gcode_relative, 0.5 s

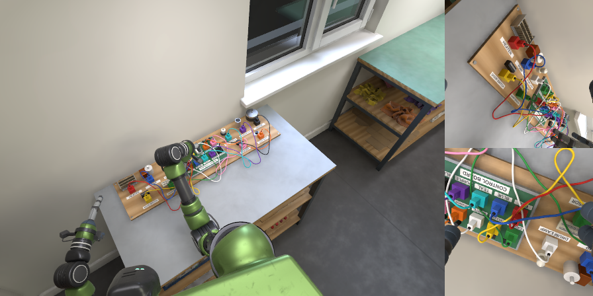R 611 -354 993, 15 -20 -97, -38 89 -25, 109, tips 0 -64 145, 12 63 147, -12 63 147. L 564 68 1028, 69 -37 -62, 44 -47 76, 126, tips 0 75 145, 12 -74 147, -12 -74 147. Base. Camera -49 -93 1995, 51 -33 -79, -56 -83 -2

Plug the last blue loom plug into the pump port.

T1 G91 G1 X-42.3 Y-62.4 Z30.7 A-6.4 B5.3 C-4.9 S110.1
T2 G91 G1 X0.0 Y-0.3 Z0.0
